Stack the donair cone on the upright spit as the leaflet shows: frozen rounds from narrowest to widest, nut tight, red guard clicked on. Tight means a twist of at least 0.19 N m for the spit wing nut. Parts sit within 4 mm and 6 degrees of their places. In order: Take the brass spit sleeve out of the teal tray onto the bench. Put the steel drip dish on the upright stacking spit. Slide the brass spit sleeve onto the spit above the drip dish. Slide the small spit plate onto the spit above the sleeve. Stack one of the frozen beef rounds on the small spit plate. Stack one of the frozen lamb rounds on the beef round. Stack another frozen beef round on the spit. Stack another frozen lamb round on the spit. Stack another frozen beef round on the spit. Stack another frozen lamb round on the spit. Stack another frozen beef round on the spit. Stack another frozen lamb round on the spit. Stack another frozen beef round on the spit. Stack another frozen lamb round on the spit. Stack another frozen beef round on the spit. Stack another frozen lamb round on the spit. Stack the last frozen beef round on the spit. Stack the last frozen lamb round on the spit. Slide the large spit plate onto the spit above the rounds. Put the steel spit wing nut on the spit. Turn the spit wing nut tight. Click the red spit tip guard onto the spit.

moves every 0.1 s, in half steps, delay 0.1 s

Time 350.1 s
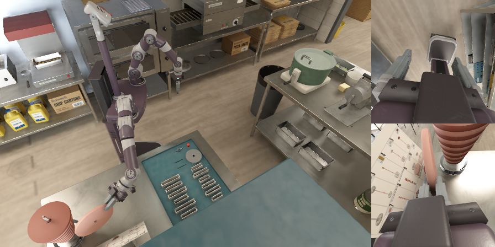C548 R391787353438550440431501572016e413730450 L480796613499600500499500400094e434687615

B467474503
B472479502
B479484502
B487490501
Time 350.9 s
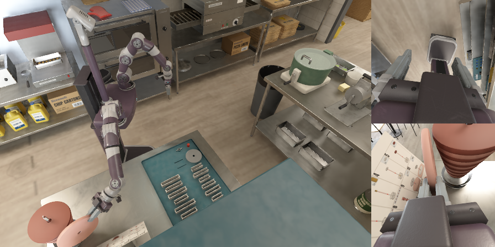C548 R379787343438550439430501572016e400730440 L466796604499600500500500400094e420687605

hold
hold
hold
hold
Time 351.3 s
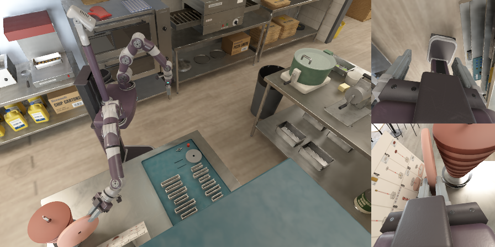C548 R379787343438550439430501572016e400731440 L466796603499600500500500400094e420687604

hold
hold
R499458502
R499420502
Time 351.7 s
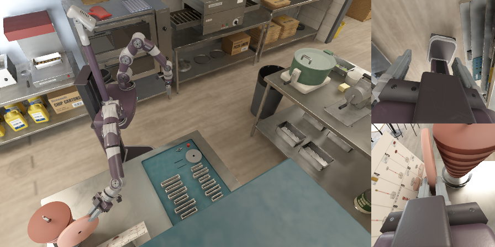C548 R379784343438550440430500572016e400729440 L466796603499600500500500400094e420687605

R496394501
R496388501
R494384500494502501500
R492384500490504501500
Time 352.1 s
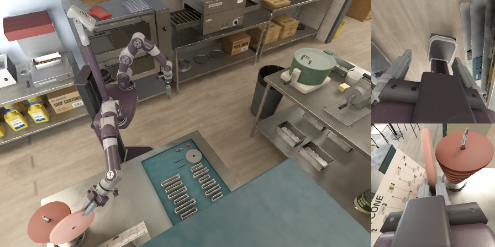C548 R379762343438551440431501572016e399718444 L466796604499600500500500400094e420687605

R485392504481510499500
R477402506472516497500
R473418509468520496500
R471430509466518494500
